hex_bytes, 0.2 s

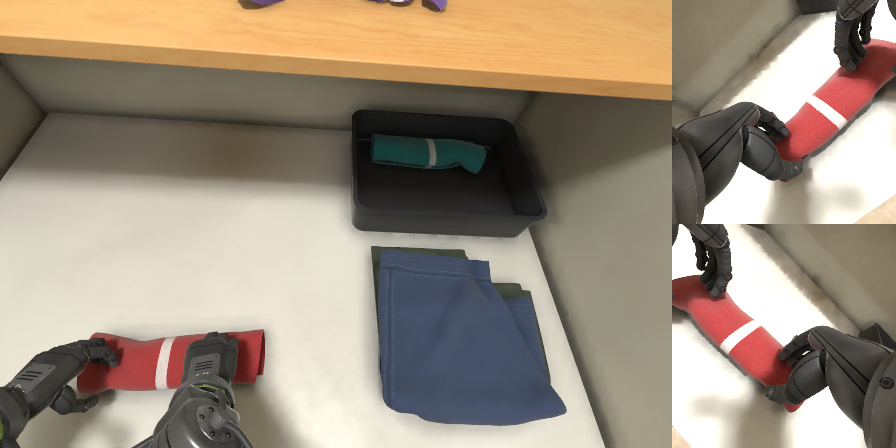R -150 526 54, -8 100 -5, -21 3 98, 39, tips 13 13 104, 18 65 106, 3 65 105, -10 65 102, -23 67 92. L -302 527 45, 9 100 -3, -10 -3 -99, 39, tips 13 -14 104, 18 -64 106, 3 -65 105, -11 -65 102, -23 -67 92. Base. Camera 590, 6 85 52, 100 -7 0

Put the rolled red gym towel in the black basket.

80080F7F080080080083E8008008008008008008008008008008008008008008008047F87FB800800800851800800800800800800800800800800800800800800800800800800
